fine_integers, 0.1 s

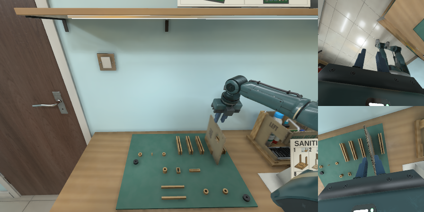R 494 -531 227, 23 -10 -97, -40 -92 0, 21. L 308 350 376, 0 0 -100, 0 -100 0, 31. Base. Head -24 30. Camera 112 -37 622, 79 -35 -50, -41 -91 0
49420,-53110,22669,29996,-6190,3853,2121,30767,35003,37642,-31370,-13,-19,3064,0,0,0,-4187,5239

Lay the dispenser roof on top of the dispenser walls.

50475,-53685,22342,30476,-6271,1593,2121,30783,35014,37615,-31370,-11,-13,3065,-9,-20,0,-4168,5267
